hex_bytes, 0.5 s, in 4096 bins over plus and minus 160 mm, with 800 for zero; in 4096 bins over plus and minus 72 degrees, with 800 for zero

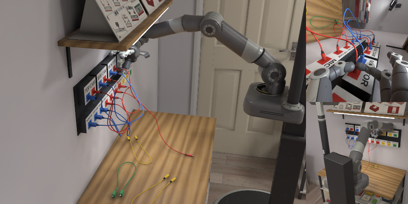R -160 624 1712, -37 40 -84, -7 -91 -41, 3, tips 0 -18 158, 30 95 176, 0 8 161, -30 95 176. Base. Camera 1852, 0 42 91, 100 -1 0

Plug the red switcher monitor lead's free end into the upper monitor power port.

7C87FE80F7FF7F57FFFFF800800800800800800800800800800800800800800800
